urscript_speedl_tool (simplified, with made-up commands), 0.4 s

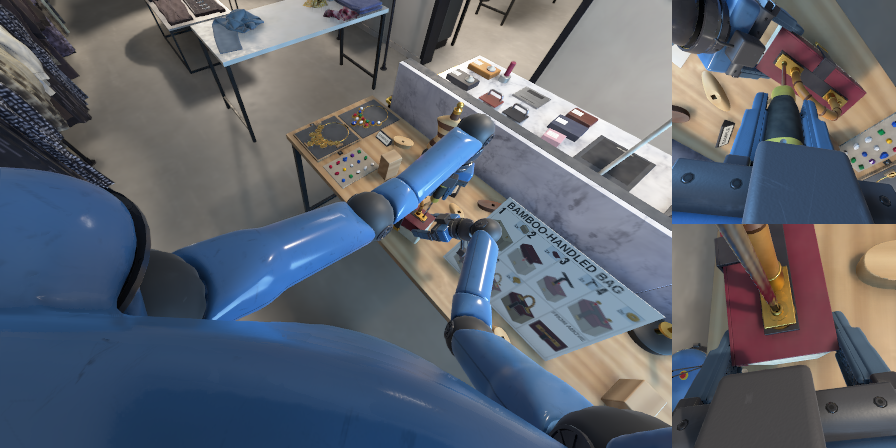R 319 777 443, -49 72 50, 72 0 70, 83. L 309 595 453, 0 100 0, -94 -1 35, 31. Base. Head 18 60. Camera 1719, 0 87 50, 100 0 0

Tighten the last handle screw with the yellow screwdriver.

right: speedl(in_tool([0.000, 0.000, 0.000, 0.00, 0.00, 0.00]), a=5)
right: rq_move(43)
left: speedl(in_tool([-0.001, 0.000, -0.007, 0.01, 0.01, -1.81]), a=5)
left: rq_move(254)
set_base([0.000, 0.000, 0.000])
set_head([0.00, 0.00])
